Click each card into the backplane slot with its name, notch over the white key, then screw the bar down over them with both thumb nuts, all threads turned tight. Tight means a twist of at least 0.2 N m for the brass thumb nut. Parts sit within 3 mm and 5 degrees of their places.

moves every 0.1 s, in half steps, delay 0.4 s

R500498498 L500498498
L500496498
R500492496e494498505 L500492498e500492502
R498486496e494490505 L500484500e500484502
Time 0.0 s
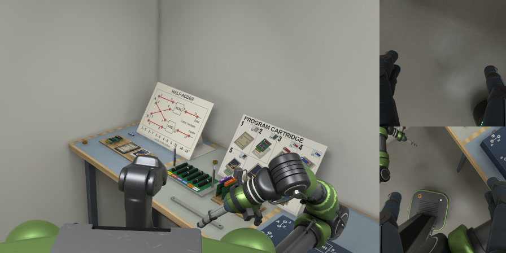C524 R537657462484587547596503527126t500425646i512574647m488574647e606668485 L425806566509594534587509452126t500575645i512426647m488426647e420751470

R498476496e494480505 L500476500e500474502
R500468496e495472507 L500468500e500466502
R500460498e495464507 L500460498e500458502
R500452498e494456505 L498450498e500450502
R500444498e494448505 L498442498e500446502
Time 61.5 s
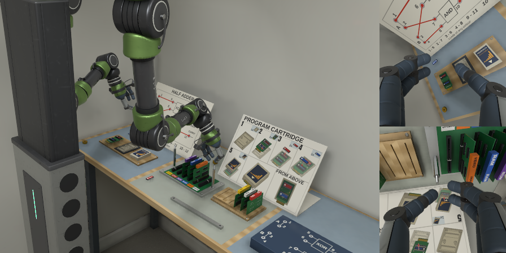C524 R538699621520593530429493570015t500484645i512516647m488516646e476637539 L440670695536574556513556418037t500528646i512474647m488474647e389637598

R594554402460498557500
R569550428467498550500
R541536453479498534500
R520520476
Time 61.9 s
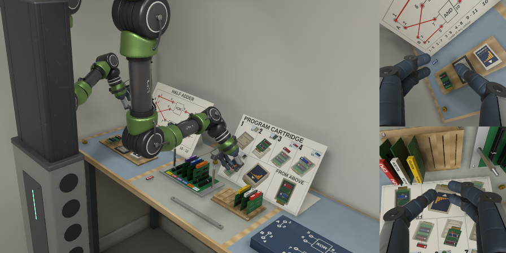C524 R556698600525593526429499570017t500483645i512516647m488517647e474637533 L440670695536574556513556418037t500528646i512474647m488474647e389637599

R505508487495500507500
hold
hold
hold
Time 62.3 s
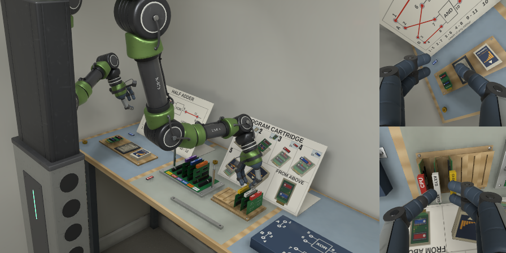C524 R569707587498600507429493570017t500483645i512516647m488517647e489635544 L441670695536575556513556418037t500528646i512474647m488474647e389637599

hold
hold
R500506500
R500514500500502498500
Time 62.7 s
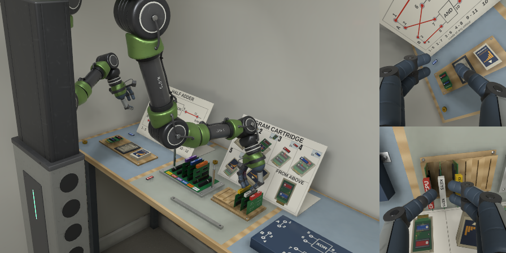C524 R569708586495600505429493570017t500483645i512516647m488517647e492634545 L440670695536574556513556418037t500528646i512474647m488474647e389637598

R500524500
R498530500
R500530500
R500526500
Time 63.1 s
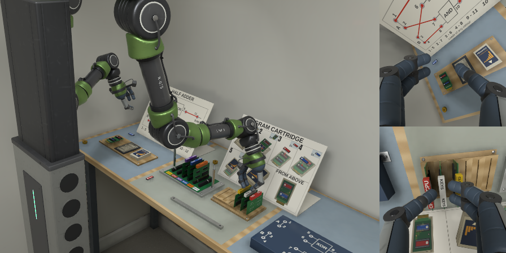C524 R570708586495600505429493570017t500483645i512516647m488517647e492634545 L440670695536574556513556418037t500528646i512474647m488474647e389637599

R498516498
R498508498
Rt500498501
hold
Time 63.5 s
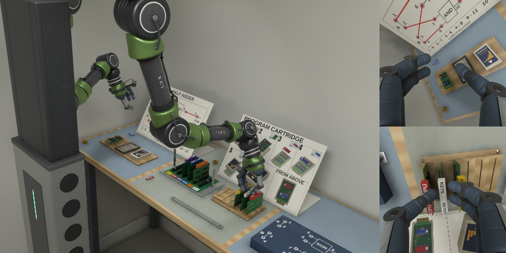C524 R570713586495600505430493571017t500483645i512516647m488517647e493634546 L440670695536574556513556418037t500528646i512474647m488474647e389637599

Rt500497501
hold
Rt500502501i500496500m500495500
Rt500503501i500495500m500494500
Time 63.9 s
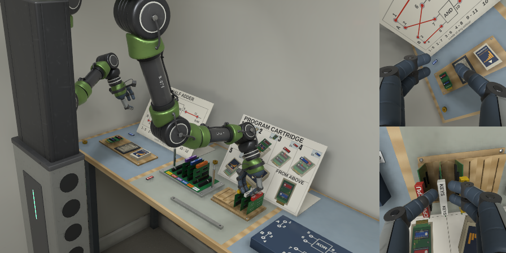C524 R570714586496600505430494571016t500484645i512516647m488517647e493633546 L440670695536574556513556418037t500528646i512474647m488474647e389637599

Rt500504501i500495500m500494500
Rt500499500i500495500
Rt500507497i500495498m500493497
Rt500521489i500485493m500483492
Rt500532480i500476487m500475486
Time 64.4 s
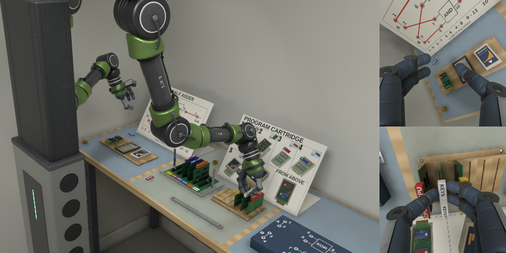C524 R570715586496600505430494571010t500486646i512513647m488513647e493633547 L440670695536574556513556418037t500528646i512474647m488474647e389637599

Rt500533477i500474485m500473484
R500496498t500533478i500473485m500472484
R500482498t500532480m500472485
R500462498502500498500
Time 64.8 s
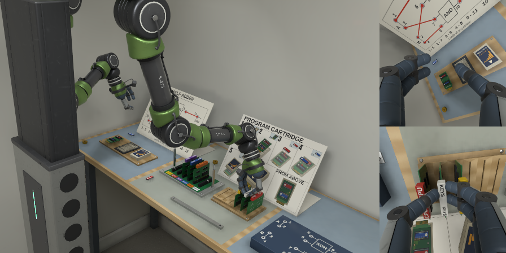C524 R570715586496600505430493571006t500488645i512511646m488511647e493633546 L440670695536574556513556418037t500528646i512474647m488474647e389637599

R498434496507500491500
R493406495512500483500
R487376493523502469500
R477358494532502458500
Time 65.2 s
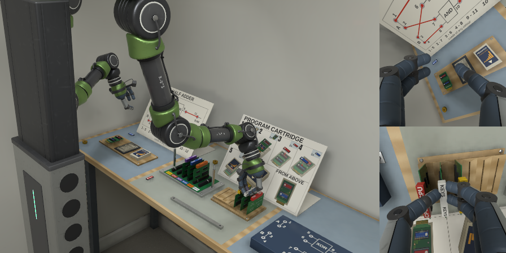C524 R570714586495600505430493571005t500489644i512511646m488511646e493633546 L440670695536574556513556418037t500528646i512474647m488474647e389637599

R447366514539502450500
R418390541539502450500
R395426571530500461500
R385456594520500476500
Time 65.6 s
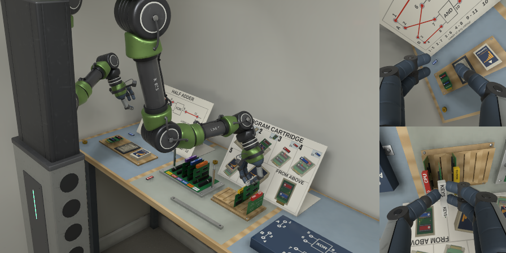C524 R569699586506599513429495571005t500489644i512511646m488511646e486636541 L440670695536575556513556418037t500528646i512474647m488474647e389637598

R381480609
R381494615504500498500
R382504619498500504500
R388518618493498513500
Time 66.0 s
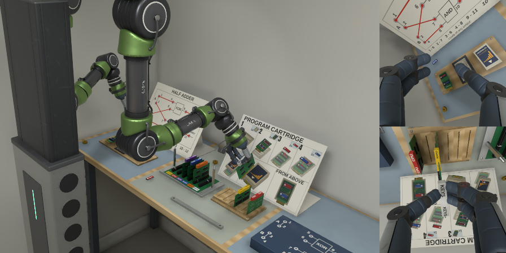C524 R557682593530590531429500571005t500489644i512511646m488511646e469637528 L440670695536574556514556418037t500528646i512474647m488474647e389637599

R411552608481496534500
R439588591469496553500
R471612565464496564500
R492618539464496560500
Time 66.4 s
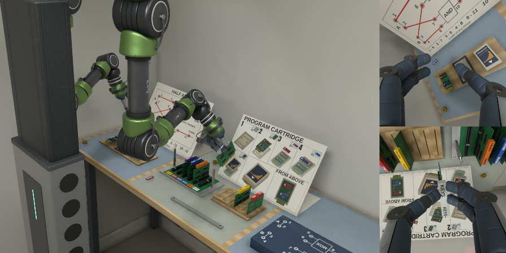C524 R539681611532589532430500571005t500489644i512511646m488511646e470637527 L440670695536575556513556418037t500528646i512474647m488474647e389637599

R500598516475496545500
R500572504
R500542498
R498518496498500504500
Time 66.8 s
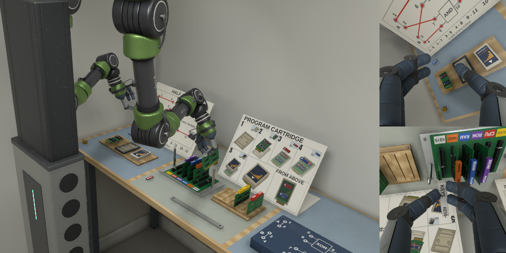C524 R529695625507598518429493570005t500489644i512511646m488511646e478636545 L440670695536574556513556418037t500528646i512474647m488474647e389637599

hold
R500500498
hold
Rt500531481m500471484
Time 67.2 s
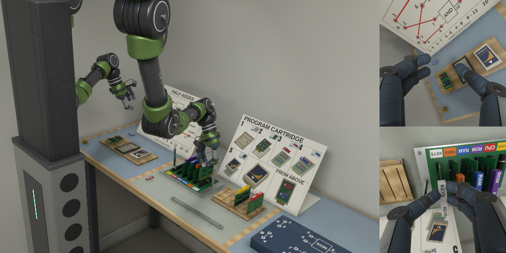C524 R529707626492599509430488570005t500489644i512511646m488511646e485633557 L440670695536574556513556418037t500528646i512474647m488474647e389637598

hold
hold
hold
hold
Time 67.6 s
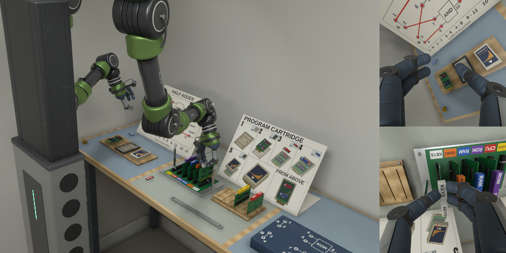C524 R529707626491599508430488570005t500489644i512511646m488511646e485632558 L440670695536574556513556418037t500528646i512474647m488474647e389637599

hold
R500498498
hold
hold
hold
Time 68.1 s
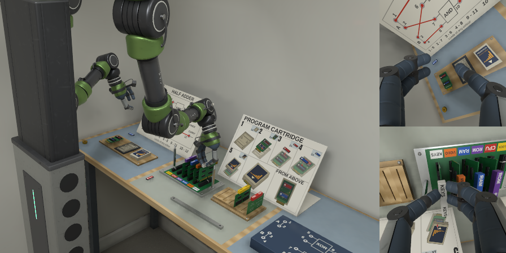C524 R529707626491599508430488570005t500489644i512511646m488511646e485632557 L440670695536574556513556418037t500528646i512474647m488474647e389637598

R498500498500500498500
R498502500498500496500
R498504502
R498506502498500496500
R498510500t500530481i500472484
R500516500
R500522500
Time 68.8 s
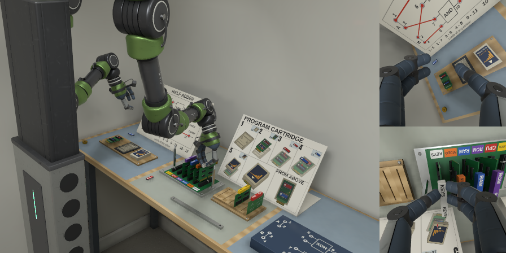C524 R529707626492599508430489570005t500489644i512511646m488511646e485632558 L440670695536574556513556418037t500528646i512474647m488474647e389637599

R500526498
R498528496
R495528494
R495528492
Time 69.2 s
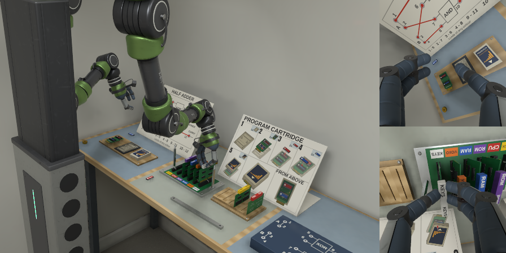C524 R529709627494600507430491571005t500489644i512511646m488511646e485632559 L440670695536574556513556418037t500528646i512474647m488474647e389637599

R495534490
R497532492498500500500t500531480i500473486m500472485
hold
R497520494
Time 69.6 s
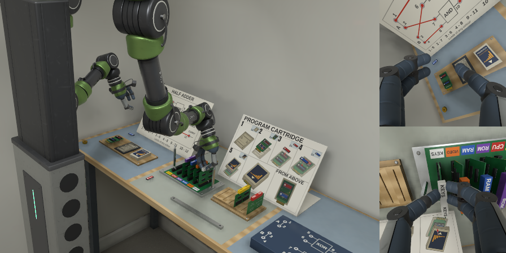C524 R529712627494600507430491570005t500489643i512511646m488511646e485631560 L440670695536574556514556418037t500528646i512474647m488474647e389637599

R498508496
R500498496
R500492498
R500490498
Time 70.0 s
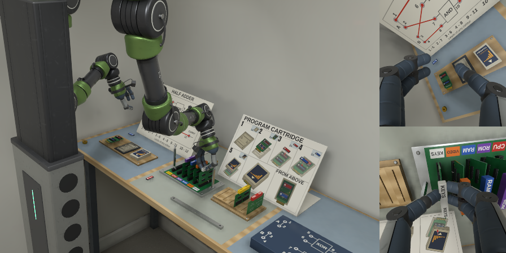C524 R529713627494600508430491570005t500490643i512512645m488512646e486631560 L440670695536574556514556418037t500528646i512474647m488474647e389637599

hold
hold
hold
hold
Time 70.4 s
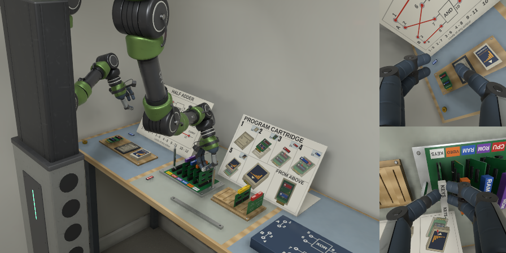C524 R529713627494600507430491570005t500490643i512512646m488512646e485632560 L440670695536575556513556418037t500528646i512474647m488474647e389637599

hold
Rt500517492i500486494m500485494
Rt500500499i500499500m500499500
Rt500499500i500501500m500501500
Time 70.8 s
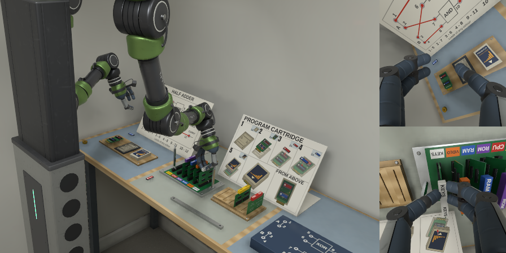C524 R529712627494600506430491571005t500489643i512512646m488512646e485632560 L440670695536575556513556418037t500528646i512474647m488474647e389637598

Rt500498500i500502500m500502500
Rm500501499
hold
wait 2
R500490496
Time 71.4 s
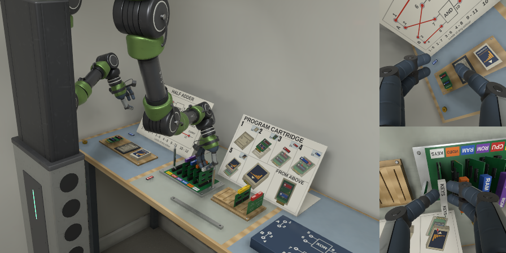C524 R529712627494600507430491571010t500487644i512514647m488514647e485632560 L440670695536574556513556418037t500528646i512474647m488474647e389637598

R499474494502500498500
R516460478512500485500t500501499
R543448451528502465500t500499500i500501499m500502500
R572444422541502447500t500498501i500502500
R594446398542504441500t500497502
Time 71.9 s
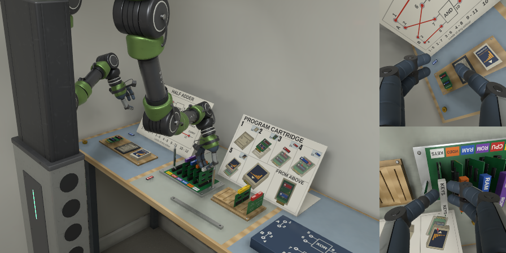C524 R529711627494600507430491571011t500486644i512514647m488514646e485632560 L440670695536575556513556418037t500528646i512474647m488474647e389637599

R609456386533504446500
R618470383516504458500t500498501
R625490384498504480500
R629508386483502506500
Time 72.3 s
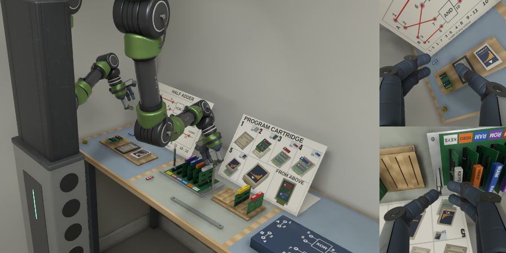C524 R537703620512597521429494570013t500485644i512515646m488516646e480635547 L440670695536575556513556418037t500528646i512474647m488474647e389637598

R627522390471500531500
R622534399461498554500
R602538415464498560500
R572536438471498549500
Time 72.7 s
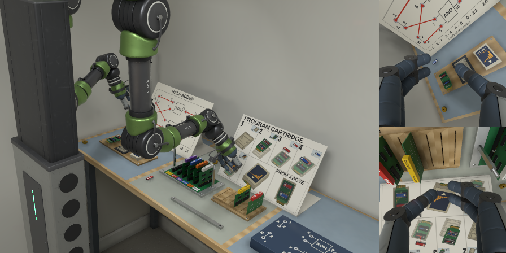C524 R556699602531591529430502571016t500483645i512516647m488516646e473637532 L440670695536574556514556418037t500528646i512474647m488474647e389637599

R540526460483500532500
R518514478
R505504489497500506500
hold
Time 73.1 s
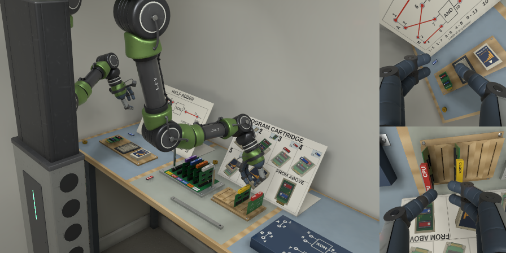C524 R574705587505599511429496570016t500483645i512516647m488516646e487635542 L440670695536575556513556418037t500528646i512474647m488474647e389637599

hold
hold
R500500500
R500504500
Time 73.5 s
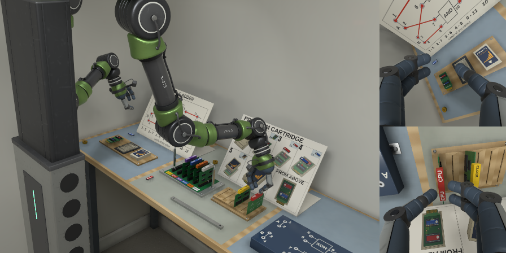C524 R578708583495600506430492571016t500483645i512516647m488516646e497633546 L440670695536574556513556418037t500528646i512474647m488474647e389637598

R502512498498500500500
R502522498
R502530498
R500532500
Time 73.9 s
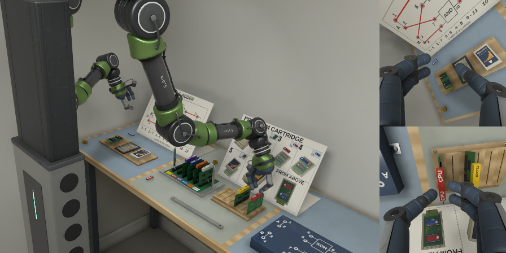C524 R578708583495600505430493571016t500483645i512516647m488516646e497632547 L440670695536574556513556418037t500528646i512474647m488474647e389637599

R500528500
R500520498
R498512498
hold
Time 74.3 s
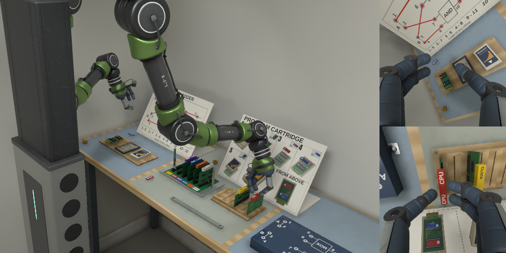C524 R578711583495600504430493571016t500483645i512516647m488516646e498632548 L440670695536574556513556418037t500528646i512474647m488474647e389637598

hold
hold
hold
hold
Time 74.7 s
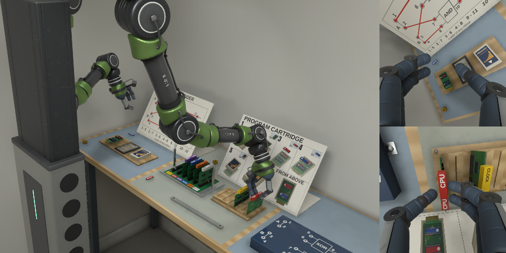C524 R578715583495600504430493571016t500483645i512516647m488516646e500631548 L440670695536574556513556418037t500528646i512474647m488474647e389637598

Rt500505500i500495500m500496500
hold
Rt500505500i500495500m500495500
Rt500505500i500500499m500501500
Rt500507497i500494497m500495498
Rt500519489i500483492m500484493
Rt500529480i500472486m500473486
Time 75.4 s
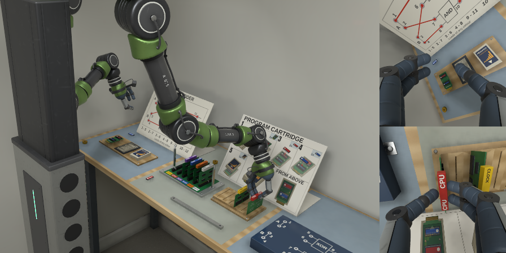C524 R578715583495600504430493571011t500486645i512514647m488514647e500631548 L440670695536574556513556418037t500528646i512474647m488474647e389637598

Rt500531479i500471485m500472485
R500488498
R500472498
R498444496503500494500
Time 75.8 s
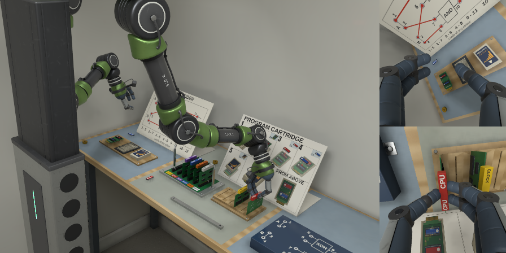C524 R578715583495600504430493571006t500490644i512513646m488513646e500631548 L440670695536574556513556418037t500528646i512474647m488474647e389637598

R495414494510500485500
R489386495521502472500
R482360498532506458500
R464360522545524451500
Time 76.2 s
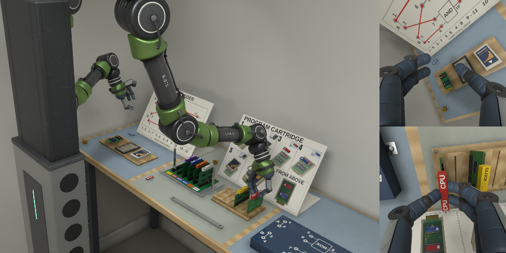C524 R578713583495600505430493571005t500491644i512513646m488513646e499631548 L440670695536574556513556418037t500528646i512474647m488474647e389637598

R442382558559550450500
R423416589567578467500
R410450604568598493500
R407472606566610519500t500529481i500471485m500472485
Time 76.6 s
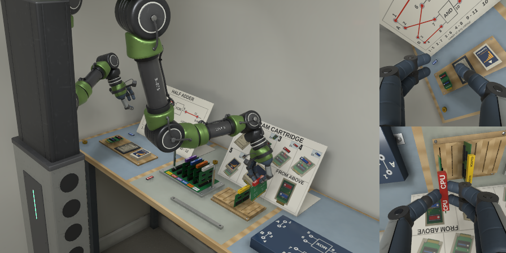C524 R578695583511598516430496572005t500491643i512513646m488513646e488635541 L440670695536574556513556418037t500528646i512474647m488474647e389637598

R404488603562614540500
R404496599560614552500
R401498595558614558500
R399500593557612560500
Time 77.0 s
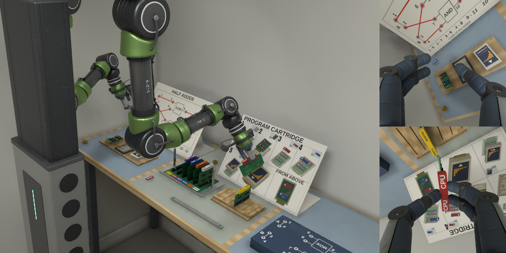C524 R566681597538584538463476590005t500491643i512513646m488513646e475637533 L440670695536574556514556418037t500528646i512474647m488474647e389637599

R399500593557612560500
R399500593557612560500
R399500595559612562500
R399500595557614562500
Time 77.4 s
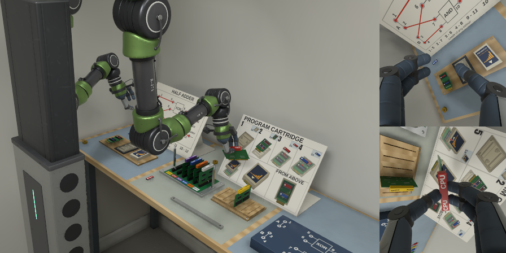C524 R552681613542581541529445578005t500491643i512513646m488513646e478637538 L440670695536575556513556418037t500528646i512474647m488474647e389637599

R397502595557614564500
R393506596551614565500
R388512598541616566500
R389532594515610567500
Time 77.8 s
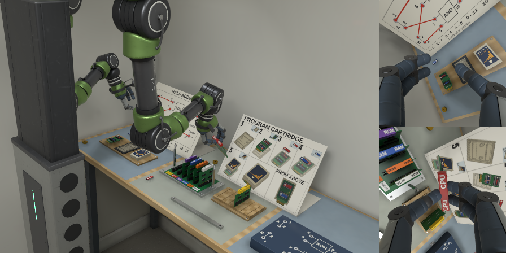C524 R536681628542581541581446525005t500491643i512513646m488513646e478637540 L440670695536574556513556418037t500528646i512474647m488474647e389637599

R395564587481596568500
R419594569454570563500
R453618549441544554500
R481612526448522540500
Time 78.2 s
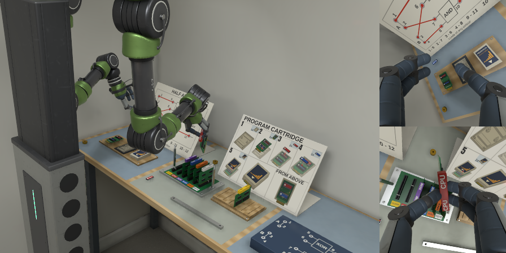C524 R520682643539585536588478458005t500491643i512513646m488513646e476637538 L440670695536574556513556418037t500528646i512474647m488474647e389637599

R495590509464508524500
R498558498
R497530494494500505500
Rt500528482i500471484
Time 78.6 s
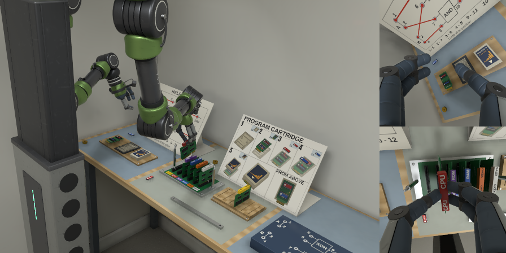C524 R508698654516599503571490430005t500491643i512513646m488513646e481633556 L440670695536575556513556418037t500528646i512474647m488474647e389637599

hold
hold
hold
hold
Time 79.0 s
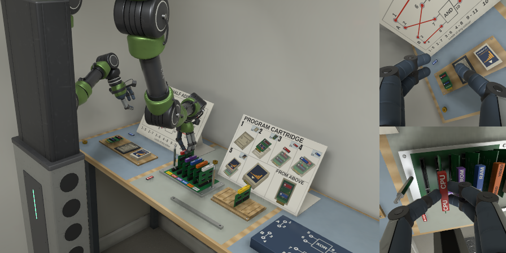C524 R507708654509599491570487430005t500491643i512513646m488513646e485629568 L440670695536574556513556418037t500528646i512474647m488474647e389637598

hold
R500500498
R498502496502502502500
R498502496504502504500
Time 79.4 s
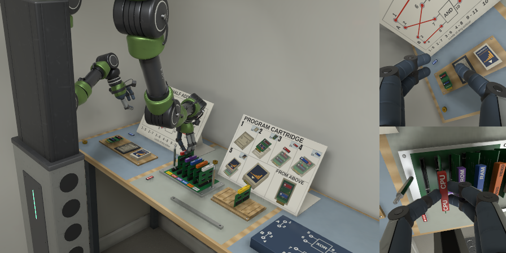C524 R507708654509599491570488430005t500491643i512513646m488513646e486628568 L440670695536574556513556418037t500528646i512474647m488474647e389637598

R498504496
R500510498
R500516498
R500522498502500500500
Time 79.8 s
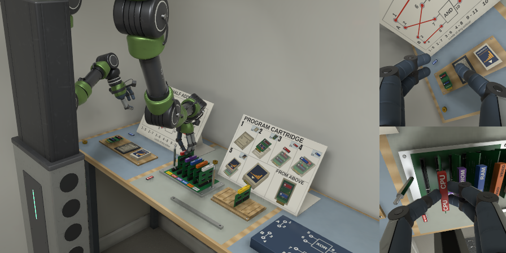C524 R507708654508599492570488430005t500491643i512513646m488513646e486628568 L440670695536574556513556418037t500528646i512474647m488474647e389637598

R498526498
R498528496t500528483m500471484
R497528494
R497530492
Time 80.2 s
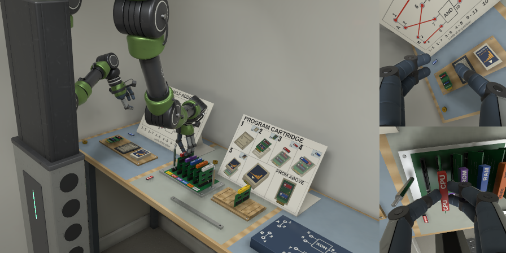C524 R507711654507600493570490429005t500491643i512513646m488513646e486628568 L440670695536574556513556418037t500528646i512474647m488474647e389637598

R499534490
Rt500529480i500472485m500473486
R499530492
R499520494
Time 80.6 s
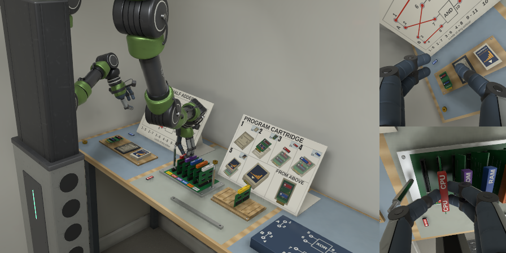C524 R507713654507600494570490429005t500491643i512513646m488513646e486628568 L440670695536574556514556418037t500528646i512474647m488474647e389637598

R502508496
R502498496
R502492498
R502490498
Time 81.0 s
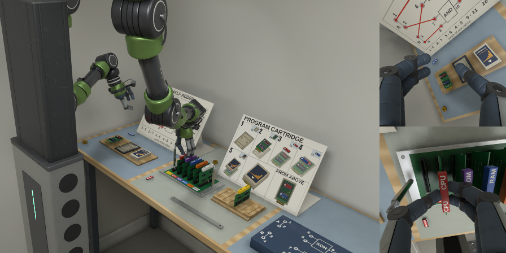C524 R507713654508600494570490429005t500491642i512513645m488513645e486628569 L440670695536574556514556418037t500528646i512474647m488474647e389637599

hold
R500492500
hold
hold
